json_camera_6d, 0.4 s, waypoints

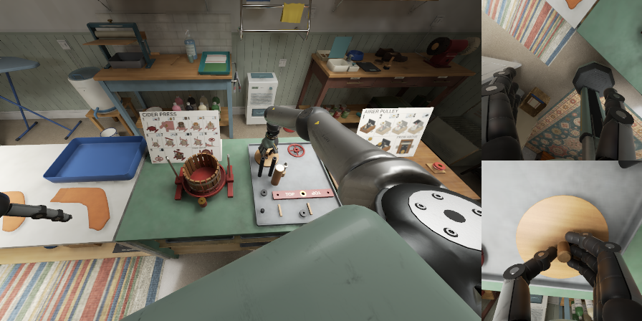R 163 -39 979, -2 61 79, -96 22 -19, 16, tips 0 -15 142, 23 14 145, 0 19 146, -23 14 145. L -480 160 341, -17 70 69, 77 -35 54, 126, tips 0 76 145, 23 -74 147, 0 -74 147, -23 -74 147. Base. Head -24 52. Camera 1593, 1 -61 -79
{"right": {"position": [0.163, -0.039, 0.979], "rotation": [0.291, 0.762, -0.578, -0.956, 0.222, -0.190], "gripper": 0.016, "thumb": [0.000, -0.015, 0.142], "index": [0.023, 0.014, 0.145], "middle": [0.000, 0.019, 0.146], "ring": [-0.023, 0.014, 0.145]}, "left": {"position": [-0.480, 0.160, 0.341], "rotation": [-0.617, -0.622, 0.483, 0.769, -0.347, 0.536], "gripper": 0.126, "thumb": [0.000, 0.076, 0.145], "index": [0.023, -0.074, 0.147], "middle": [0.000, -0.074, 0.147], "ring": [-0.023, -0.074, 0.147]}, "base": [0.000, 0.000, 0.000], "head": [-0.418, 0.907]}

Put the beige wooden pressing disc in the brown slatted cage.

{"right": {"position": [0.164, -0.060, 0.951], "rotation": [0.290, 0.763, -0.578, -0.957, 0.221, -0.189], "gripper": 0.001, "thumb": [0.000, -0.008, 0.141], "index": [0.023, 0.009, 0.145], "middle": [0.000, 0.008, 0.144], "ring": [-0.023, 0.010, 0.144]}, "left": {"position": [-0.480, 0.161, 0.341], "rotation": [-0.617, -0.622, 0.482, 0.769, -0.347, 0.537], "gripper": 0.126, "thumb": [0.000, 0.076, 0.145], "index": [0.023, -0.074, 0.147], "middle": [0.000, -0.074, 0.147], "ring": [-0.023, -0.074, 0.147]}, "base": [0.000, 0.000, 0.000], "head": [-0.418, 0.906]}
